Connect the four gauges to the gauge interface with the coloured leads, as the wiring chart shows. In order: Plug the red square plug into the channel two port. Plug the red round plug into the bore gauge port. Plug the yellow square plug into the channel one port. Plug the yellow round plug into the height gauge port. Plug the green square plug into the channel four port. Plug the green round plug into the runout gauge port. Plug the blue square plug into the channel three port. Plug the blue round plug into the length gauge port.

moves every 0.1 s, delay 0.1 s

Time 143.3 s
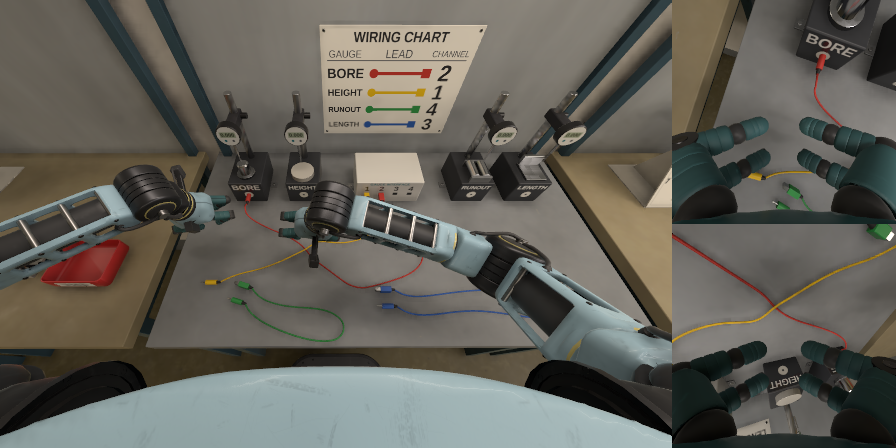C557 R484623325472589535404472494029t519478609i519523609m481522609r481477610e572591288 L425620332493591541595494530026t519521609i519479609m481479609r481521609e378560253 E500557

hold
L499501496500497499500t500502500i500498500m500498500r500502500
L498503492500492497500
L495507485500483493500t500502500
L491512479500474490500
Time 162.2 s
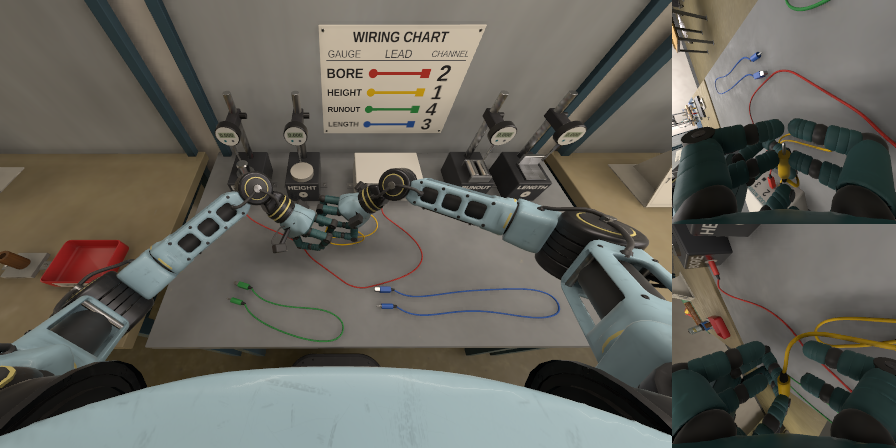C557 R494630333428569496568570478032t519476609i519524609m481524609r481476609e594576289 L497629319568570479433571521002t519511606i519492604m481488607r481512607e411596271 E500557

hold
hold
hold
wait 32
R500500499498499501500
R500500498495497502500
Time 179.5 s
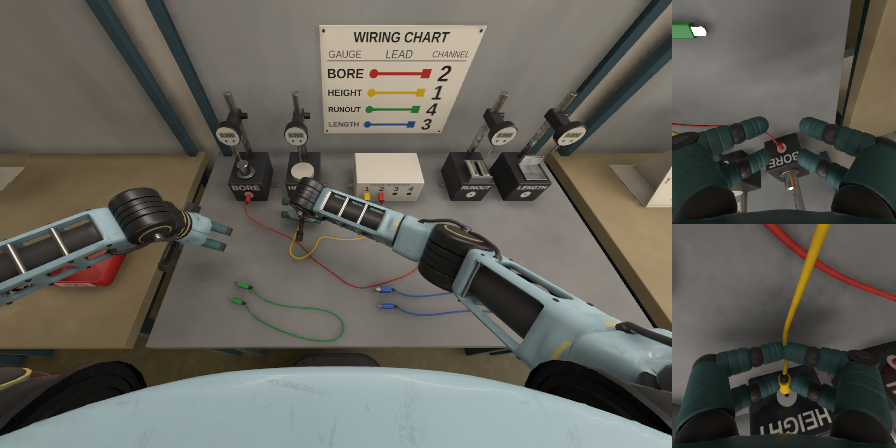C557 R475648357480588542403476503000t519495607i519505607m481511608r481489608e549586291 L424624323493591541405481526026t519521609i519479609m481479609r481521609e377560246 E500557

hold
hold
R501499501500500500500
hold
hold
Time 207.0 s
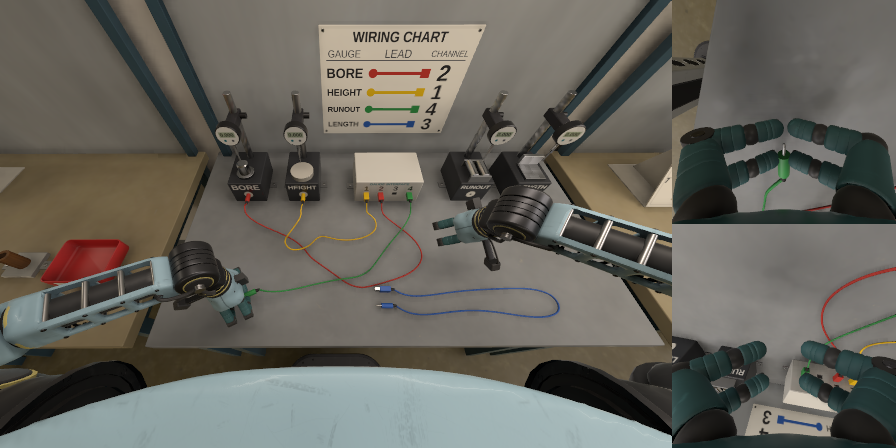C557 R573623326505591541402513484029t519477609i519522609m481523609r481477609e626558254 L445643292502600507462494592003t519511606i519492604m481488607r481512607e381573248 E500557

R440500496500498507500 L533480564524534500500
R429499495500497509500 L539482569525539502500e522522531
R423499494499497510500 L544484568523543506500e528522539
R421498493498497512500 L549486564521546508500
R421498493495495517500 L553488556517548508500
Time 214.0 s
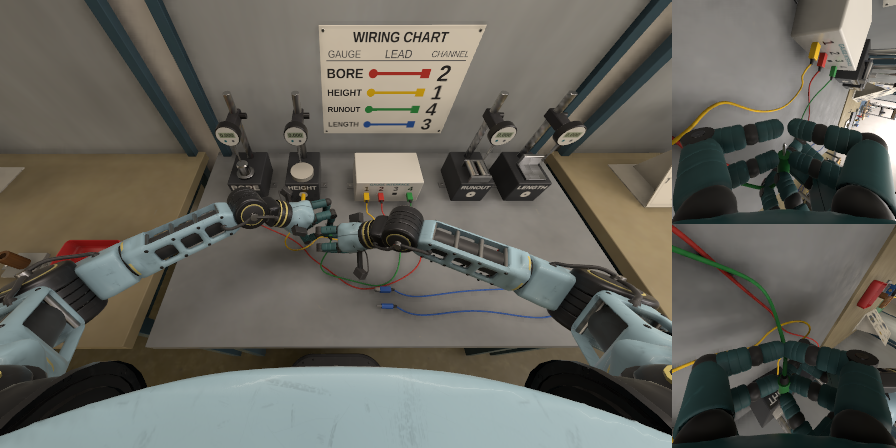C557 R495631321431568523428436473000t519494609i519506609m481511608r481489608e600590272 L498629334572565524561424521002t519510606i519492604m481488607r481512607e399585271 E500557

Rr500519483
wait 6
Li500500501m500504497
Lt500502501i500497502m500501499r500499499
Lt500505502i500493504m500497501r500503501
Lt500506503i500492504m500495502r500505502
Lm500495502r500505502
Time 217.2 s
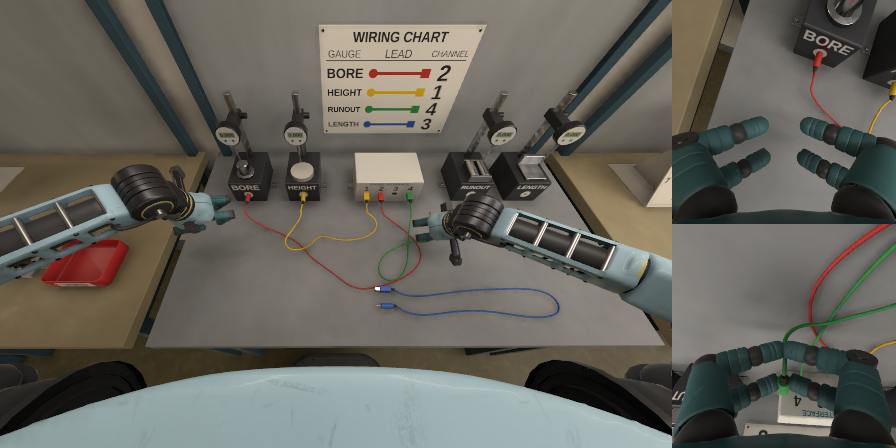C557 R574639336503591542401507493000t519494609i519506609m481511608r481489608e622568260 L425619332494591540595493531026t519521609i519479609m481479609r481521609e377558253 E500557

R580509513501504494500
R577512515501504495500
R568516519501503495500
R554519522501503496500
R534519522
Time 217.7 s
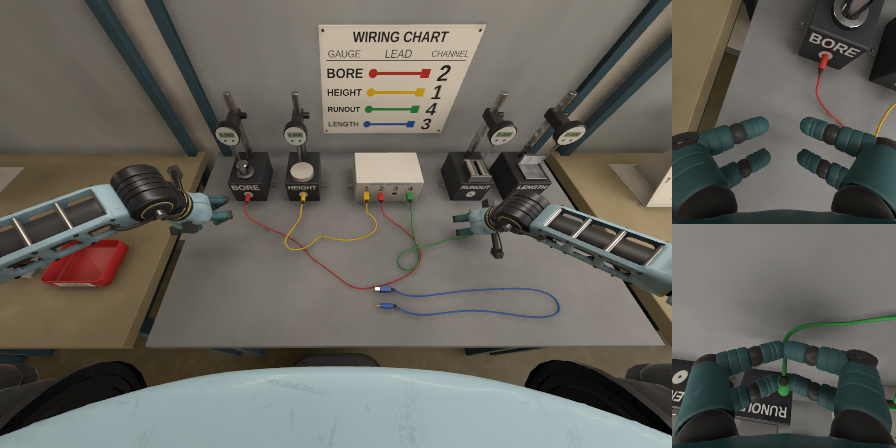C557 R602645344512590542401514498000t519494609i519505609m481511608r481489608e624564256 L424619332492591541595494531026t519521609i519479609m481479609r481521609e377558253 E500557

R517515518
R505509511
hold
hold
R500500500
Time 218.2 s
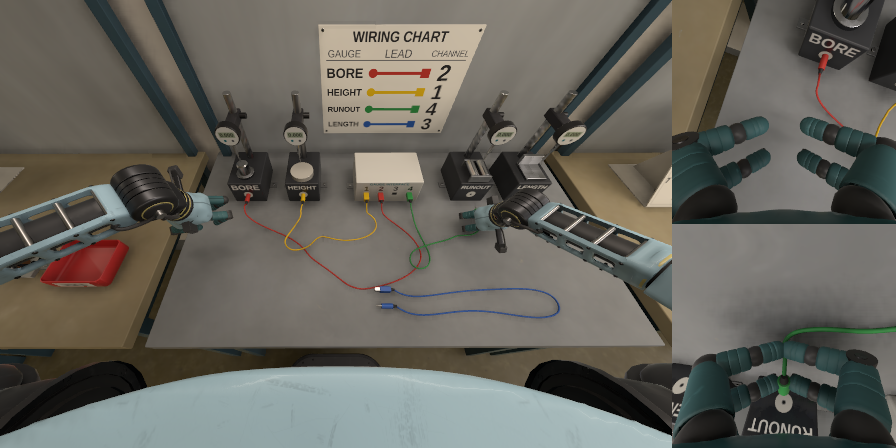C557 R607649348513589543401515499000t519494609i519505609m481511608r481489608e622567259 L424619331492591541595494531026t519521609i519479609m481479609r481521609e377558252 E500557

hold
hold
hold
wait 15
R499498506499500500500
R500498515
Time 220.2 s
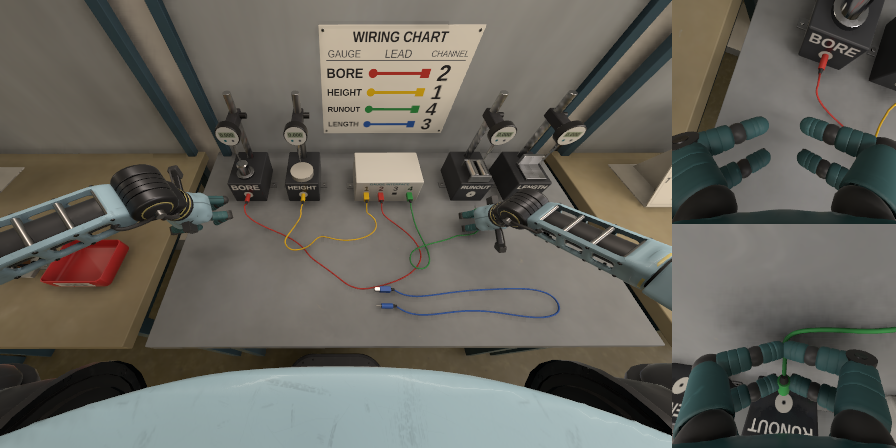C557 R607649349513589543401515499000t519494609i519505609m481511608r481489608e622568259 L424619331492591540595494531026t519521609i519479609m481479609r481521609e377558253 E500557

R500497524498499499500
R500497529497499499500
R499496526
R499497520
R499498511
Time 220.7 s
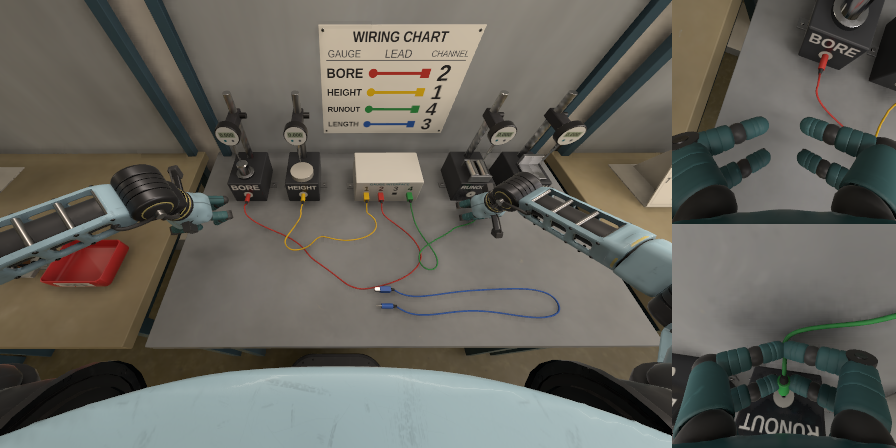C557 R607648359513591539401516497000t519494609i519505609m481511608r481489608e617571267 L424619331492591540595494531026t519521609i519479609m481479609r481521609e377558252 E500557

hold
hold
hold
hold
hold
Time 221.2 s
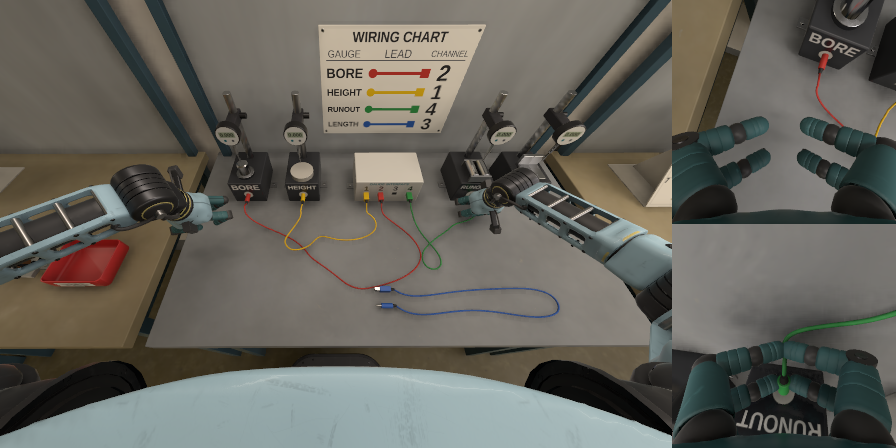C557 R607648360514591540401516497000t519494609i519505609m481511608r481489608e616572268 L424619332492591540595494531026t519521609i519479609m481479609r481521609e377558253 E500557

hold
R500499505
R500499509
R499499512
R500500512
R500499511
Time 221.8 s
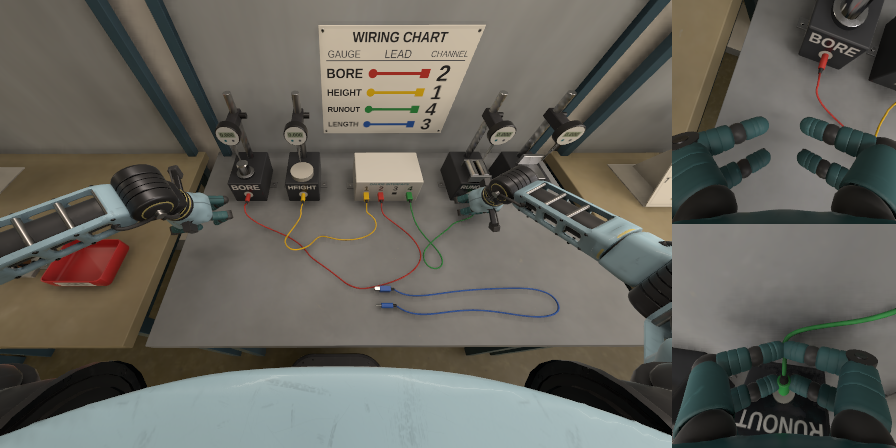C557 R607648363514591540401516497000t519494609i519505609m481511608r481489608e615573271 L424619332492591541595494531026t519521609i519479609m481479609r481521609e377558254 E500557

R500499509
R499499502
R500499498
R500499497
R500499496
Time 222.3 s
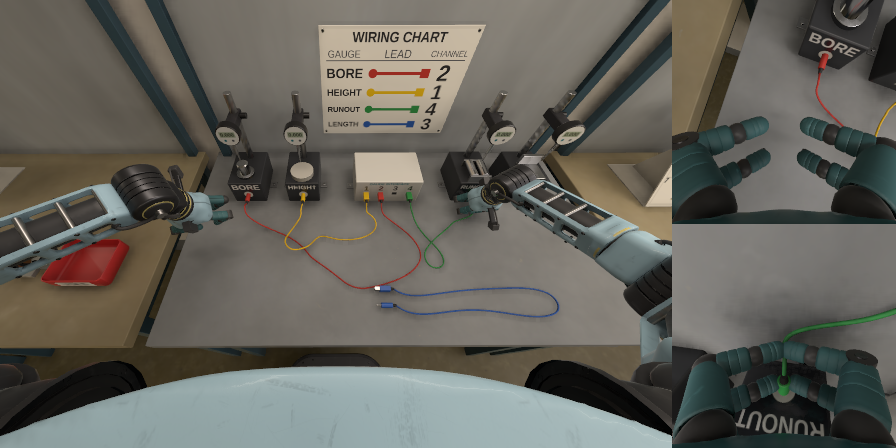C557 R607648363514591540401516497000t519494609i519505609m481511608r481489608e615573270 L424619332492591540595494531026t519521609i519479609m481479609r481521609e377559253 E500557

hold
hold
hold
Rt500513488i500481481 L505500497500498499500t500502500i500498500m500498500r500502500
R499498497t500508492i500487487m500486489r500514489 L512502495500496497500
R498492493t500497498i500500496m500497497r500504497 L526504491500492493500
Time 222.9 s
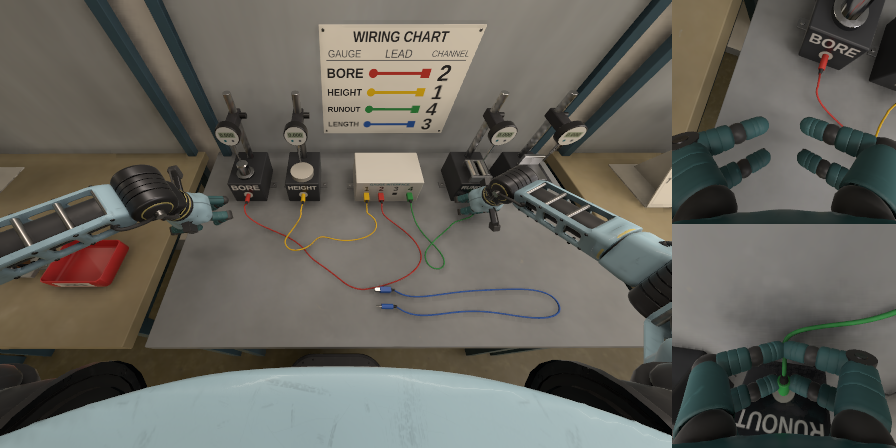C557 R607648362513591540401516497000t519494609i519505609m481511608r481489608e615572269 L425620331492591540595494532028t519522609i519478609m481478609r481522609e378559253 E500557

R496484488t500493500i500507500m500502501r500498501 L539506486500488489500
R491471479501500499500t500485501i500518501m500512501r500488501e516481484 L553508482500484485500
R484461470502499499500t500482501i500520501m500514500r500487500 L563510478499481482500
R473461461501497500500t500489500i500513500m500510500r500490500 L569512476498479480500e520530525
R462466453500495501500t500496500i500504500m500504500r500497500 L572513476496479480500
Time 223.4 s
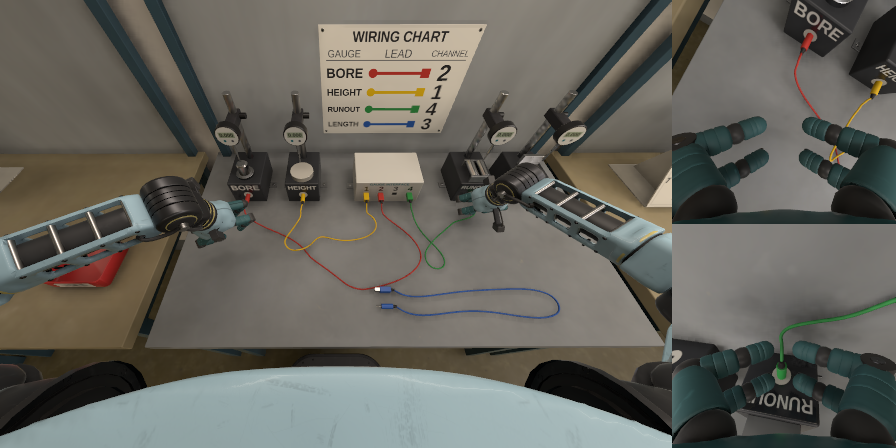C557 R604639356514590541401517497028t519478609i519522609m481521609r481478609e621566263 L443623326501592539584478549030t519523609i519477610m481477609r481523609e382567260 E500557

R454472448499494501500t500501500 L573514476495479480500
R451474445499493501500m500499500 L573513476494478480500
R451476444498493502500 L574513475494478481500
R453477447498493502500 L574513474492478481500
R462482457 L575513474490478484500
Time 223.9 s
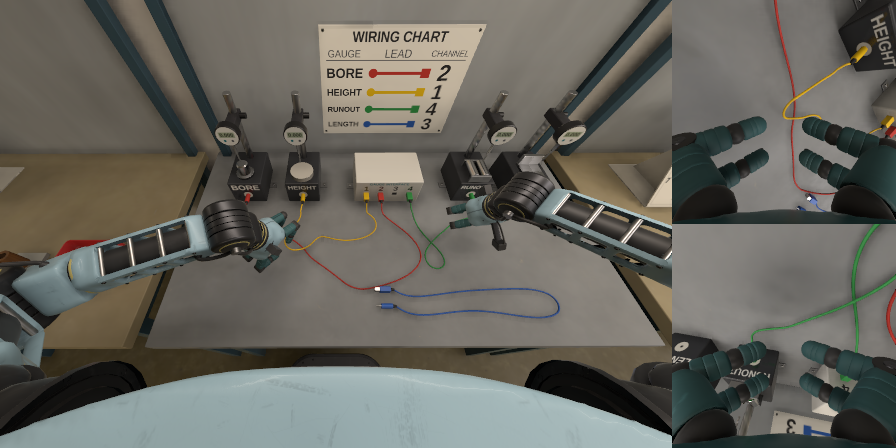C557 R586627336510590542402516489030t519477609i519523609m481523609r481477609e626558253 L473628317514592535557463573030t519523609i519477610m481477609r481523609e396584269 E500557

R472487468499496501500 L575513474488477487500
R483493481 L574512474485477492500
L574512473483476497500e579527522
L574510472480476503500e585510530
L572509473478476509500e588494534
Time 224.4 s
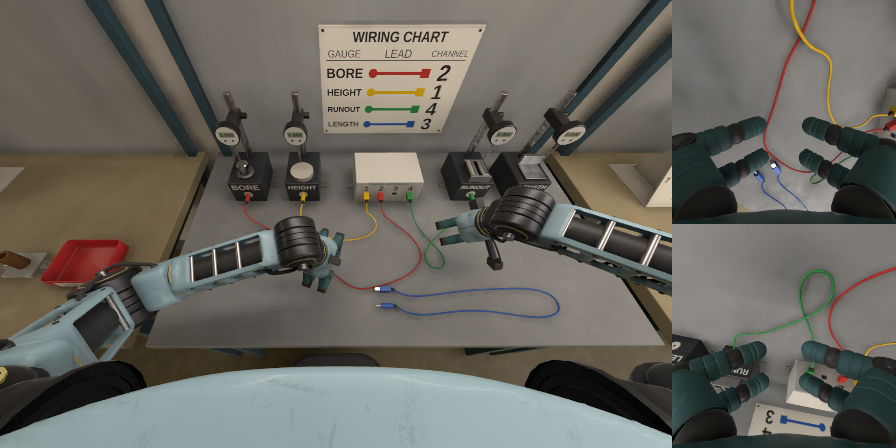C557 R577623326507591542402515485030t519477609i519523609m481523609r481477609e627557252 L503634307517596522525474593030t519523609i519477609m481477609r481523609e424597278 E500557

L564510475480479511500e582484531
L552513479483482511500e570481522
L534516485489487508500e547487512
L519516491
L507512495497497501500
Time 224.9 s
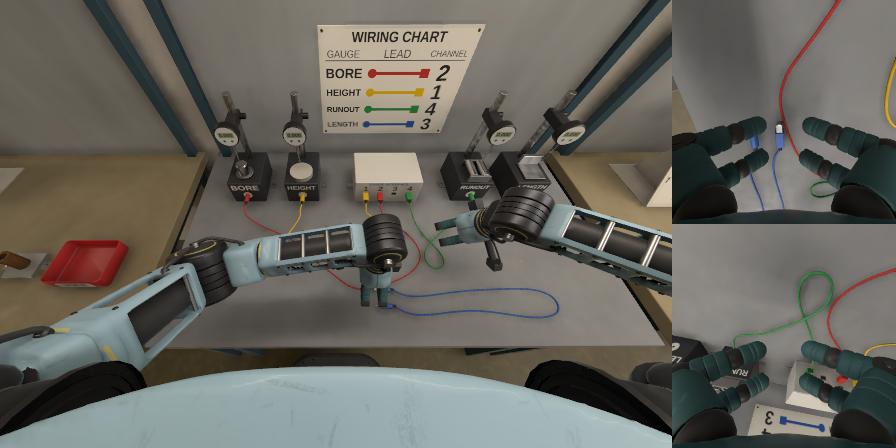C557 R576624325507591541402514485030t519477609i519523609m481523609r481477609e626557251 L524640298500600501501499600030t519523609i519477609m481477609r481523609e449592286 E500557

hold
hold
hold
hold
hold
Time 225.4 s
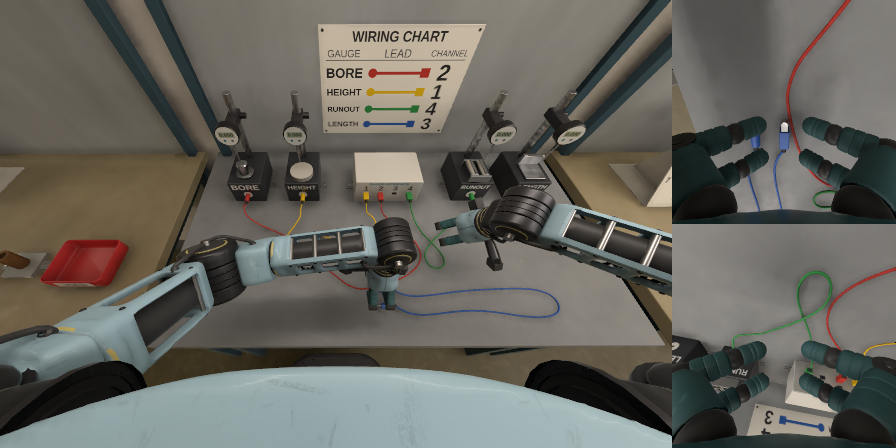C557 R577623326507591541402514485030t519477609i519523609m481523609r481477609e627557251 L526642297500600499500501600030t519523609i519477609m481477609r481523609e450592286 E500557

hold
R498499499 L498500500
hold
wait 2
L499505499t500496500i500504500m500504500r500496500
L498512499501500500500t500498499i500504498m500503498r500497499
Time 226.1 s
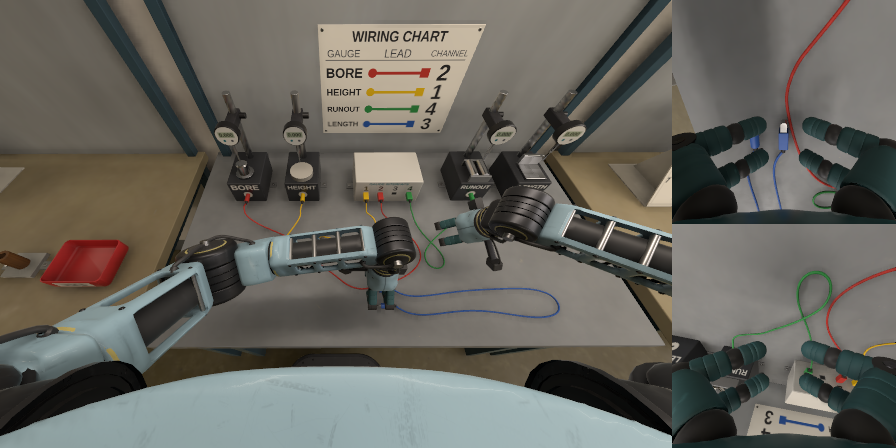C557 R576623326507591541402514485030t519477609i519523609m481523609r481477609e627557252 L526642297500600499500501600030t519523609i519477609m481477609r481523609e450592286 E500557

L498519499t500496500i500503500m500503500r500497500
L498522499t500498499i500503499m500503499r500497499
L499521499t500496500i500504500m500504500r500496500
L499518499t500499499i500502499m500502499r500498499
L499511499t500497498i500505497m500505497r500495497
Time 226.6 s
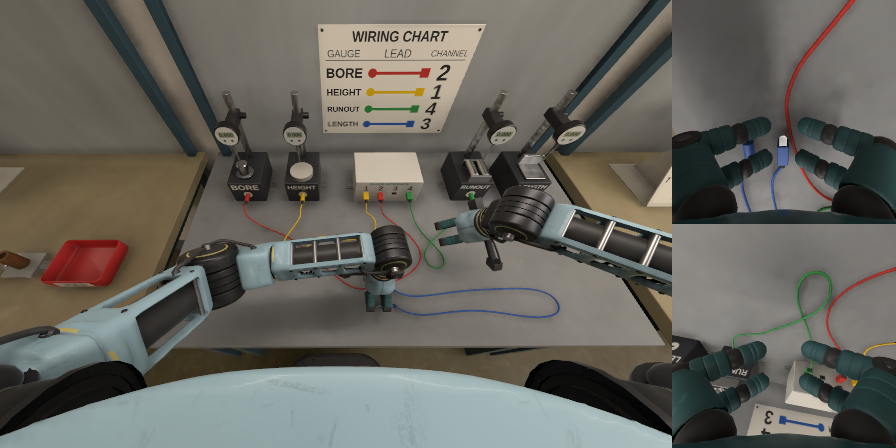C557 R576623326507591541402514485030t519477609i519523609m481523609r481477609e627557252 L526650298500600500500500600020t519518608i519482609m481482608r481518608e450594284 E500557

Lt500499500i500501500m500501500r500499500
Lt500497499i500505498m500504498r500496498
Lt500497502i500503502m500502502r500498502
Lt500496502i500503502m500503502r500497502
Lt500496501i500503502m500503502r500497502
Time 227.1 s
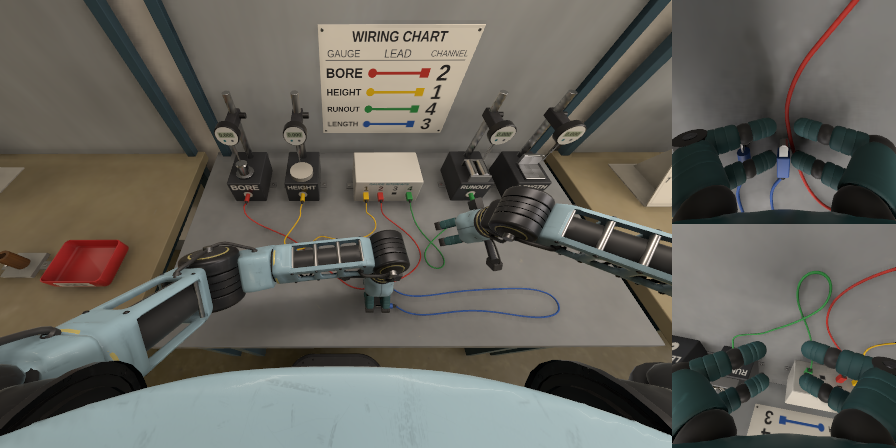C557 R576623326507591541402514485030t519477609i519523609m481523609r481477609e627557252 L526652298500600500500500600012t519515608i519487608m481486608r481514608e450594284 E500557

Lt500495500i500504501m500499501r500501501
Lt500495500i500505500
Lt500495500i500505500
Lt500495500i500505500
Lt500495500i500505500
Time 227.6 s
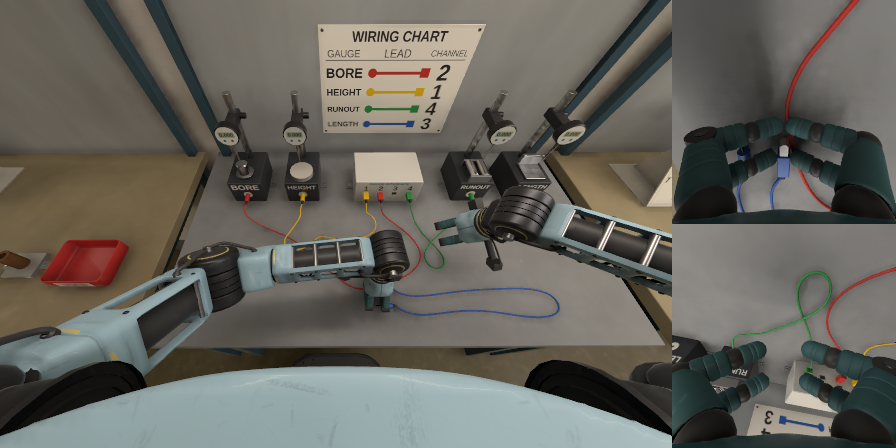C557 R576623326507591541402514485030t519477609i519523609m481523609r481477609e627557252 L526652298500600500500500600000t519508609i519492609m481485609r481514609e450594284 E500557

Lt500495500i500505500
Lt500494499i500506499
Lt500499499i500502498m500501500r500499500
Lt500496496i500506494m500505497r500495497
Lt500494494i500510491m500509494r500491495
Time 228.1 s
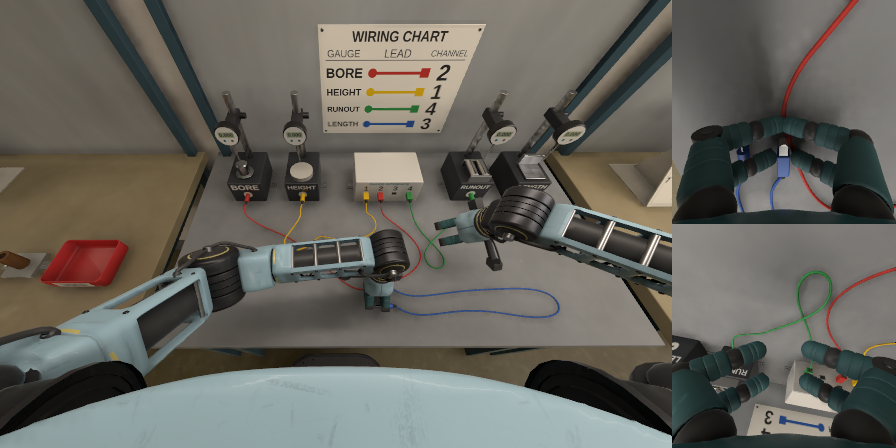C557 R576623326507591541402514485030t519477609i519523609m481523609r481477609e627557252 L526652298500600500500500600000t519505611i519493612m481485609r481514609e450594284 E500557

Lt500492494i500512491m500510494r500490494
Lm500509494
R499499499 Lt500493495
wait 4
L499496499
L499492499
L499485499
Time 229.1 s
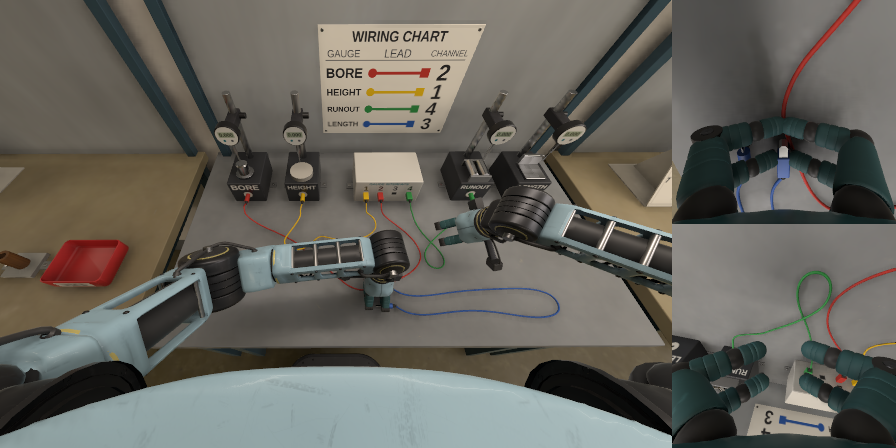C557 R576623326507591541402514485030t519477609i519523609m481523609r481477609e627557252 L525652298500600500500500600000t519505609i519494610m481488608r481512608e450594284 E500557

L499479499
L500475499
L500474499
L500481500
L499489499
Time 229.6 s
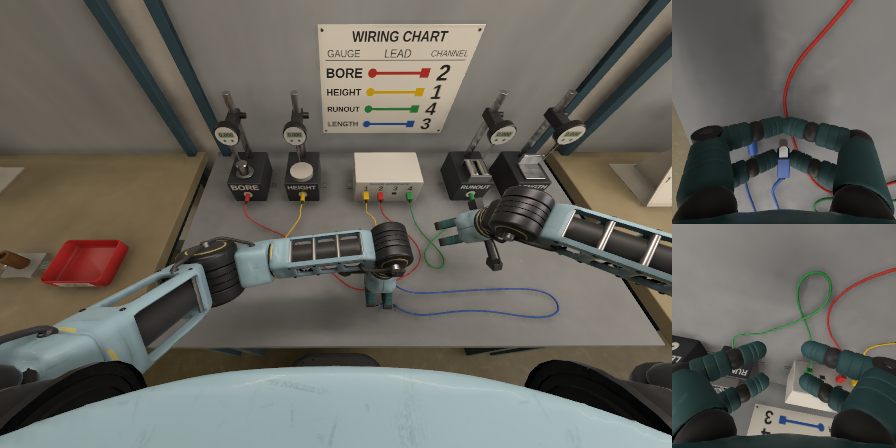C557 R576623326507591541402514485030t519477609i519523609m481523609r481477609e627557252 L526643298500600500500500600000t519505609i519494610m481488608r481512608e450592286 E500557

hold
hold
Lt500495496i500509493m500507496r500494496
Lt500499498i500503497m500502499r500499499
Lt500499499m500501500r500499500
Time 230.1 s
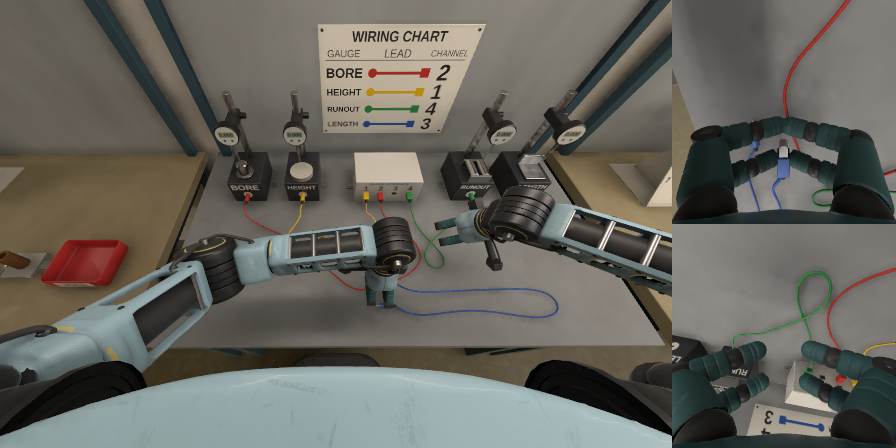C557 R576623326507591541402514485030t519477609i519523609m481523609r481477609e627557252 L526642297500600500500500600000t519505609i519494610m481488608r481512608e450592287 E500557

L499497499t500499499i500502498
R498499499 L499494500500501500500m500502499
R493499498500500501500 L496493503502503499500t500499499
R486499498500500502500 L493494507504507497500
R471499497500499504500 L485494515509515493500
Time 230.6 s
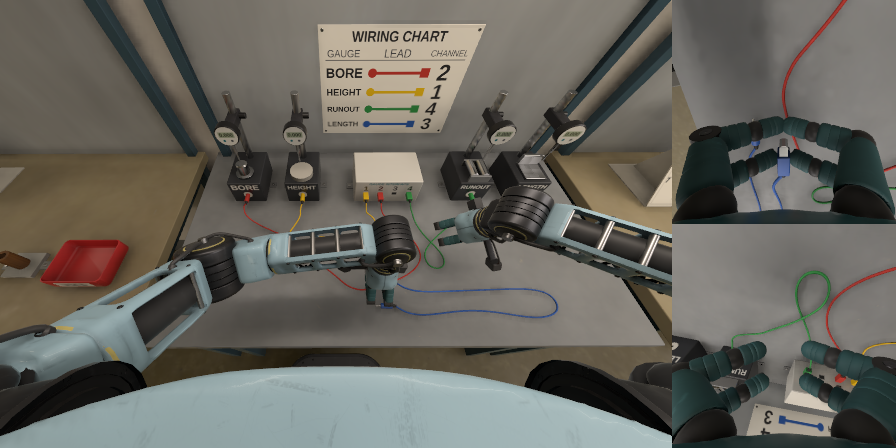C557 R575623325506591541402514485030t519477609i519523609m481523609r481477609e626557252 L525640299501600502503498600000t519506609i519493610m481487609r481513609e448591287 E500557

R456499497500498505500 L478493524513523489500t500499499i500502498
R440499496500498507500 L470492534518532486500
R429498495500497509500e478530535 L464490541522539483500t500500499
R422498495499497510500e472532540 L461488545525542482500i500502498
R420498494498496511500 L460486546526544480500
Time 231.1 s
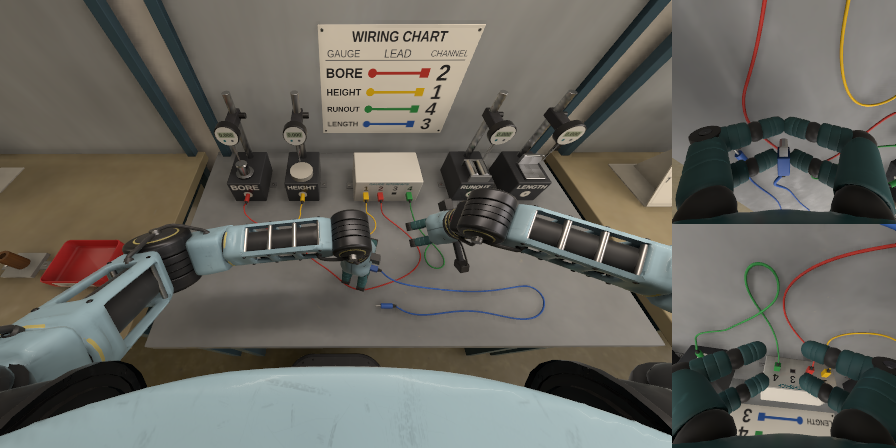C557 R552623324496591541402504482029t519477609i519523609m481523609r481477609e620568263 L515637312525595520541471587000t519507609i519494609m481487609r481513609e425586289 E500557

R420498494495495516500 L461485545527543479500t500499499
R420498492492494523500 L462484544527542479500
R423497492487492530500 L466484539526537479500
R427496492484491536500 L470485535524531480500
R437495494484491537500e488514503 L477488527519522484500
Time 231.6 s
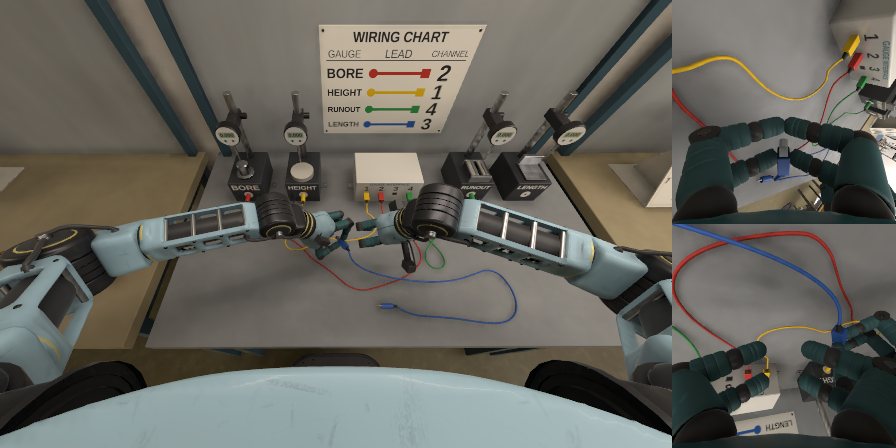C557 R521623321465590527407472475029t519477609i519523609m481523609r481477609e609579274 L502631328562575525565434538000t519507609i519494609m481487609r481513609e401577280 E500557

R449495495486492535500 L483491521514515488500
R464495497489494528500 L490494512508508492500
R477496498493496520500
R488497499496498512500
hold
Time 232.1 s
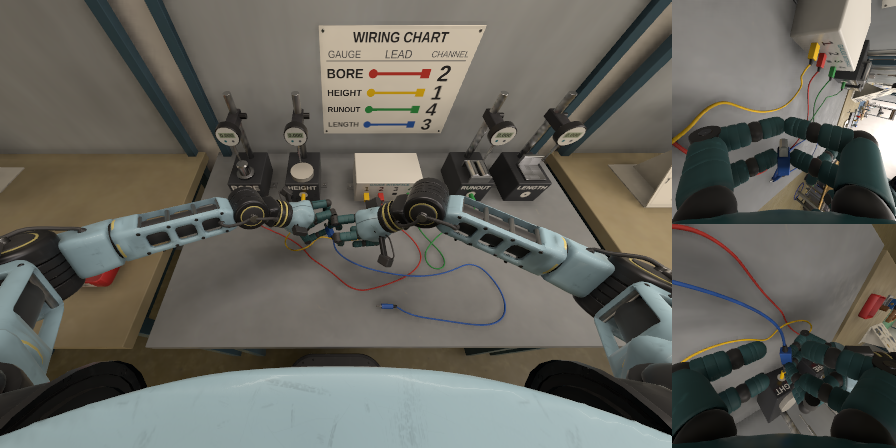C557 R505621319434575510426438475029t519477609i519523609m481523609r481477609e606583273 L498629334573564524561423521000t519507609i519494609m481487609r481513609e397574278 E500557

L500500499
hold
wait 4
R501500499 L501499499
L502499498
hold
